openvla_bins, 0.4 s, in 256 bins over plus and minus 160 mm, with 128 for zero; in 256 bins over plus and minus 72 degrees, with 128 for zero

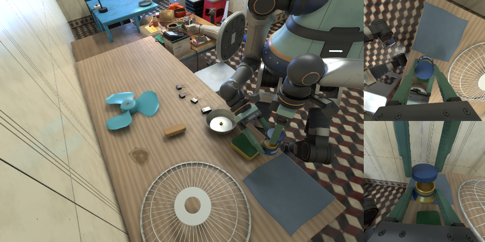R 289 81 629, 53 83 -20, -84 47 -28, 58. L 289 38 574, 11 65 75, -56 67 -49, 50. Camera 647, -11 -65 -75

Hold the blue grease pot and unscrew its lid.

68 129 140 131 142 144 154 127 123 122 128 128 128 126
